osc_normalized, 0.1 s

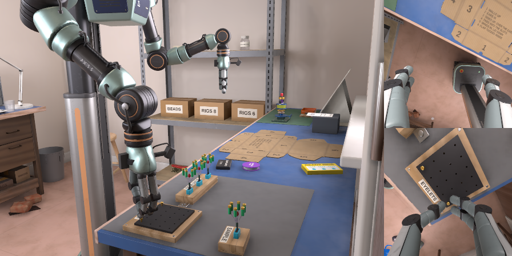R 218 -600 50, 0 0 -100, 60 -80 -1, 8, tips 0 -13 146, 12 12 147, -12 12 147. L 420 312 209, 0 0 -100, 0 -100 0, 126, tips 0 75 145, 12 -74 147, -12 -74 147. Base. Camera 383 -1301 389, -7 97 -22, 100 6 -3

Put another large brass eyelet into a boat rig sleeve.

[-0.001, -0.001, -0.035, 0.000, 0.000, 0.000, 0.88, 0.000, 0.000, 0.000, 0.000, 0.000, 0.000, 0.000, 0.000, 0.000, 0.000, 0.000, 0.000, 0.000, 0.000, 0.000, -1.00, 0.000, 0.000, 0.000, 0.000, 0.000, 0.000, 0.000, 0.000, 0.000, 0.000, 0.000, 0.000]
